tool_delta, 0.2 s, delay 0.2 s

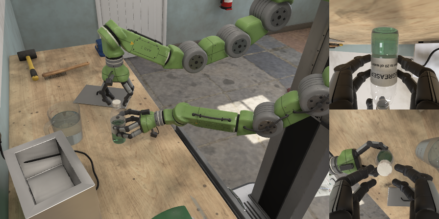R -161 592 850, 0 100 -1, -100 0 9, 42, tips 18 -28 146, 18 30 146, -18 26 146, -18 -26 146. L -163 703 832, -97 24 0, 0 0 -100, 48, tips 18 32 146, 18 -33 146, -18 -32 146, -18 33 146. Camera 1683, 1 60 80, 100 -2 0

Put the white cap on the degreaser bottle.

R502514502500500405498t500500500i500498500m500502500r500498500 L500500500500500500485t500482495i500527492m500527492r500471491
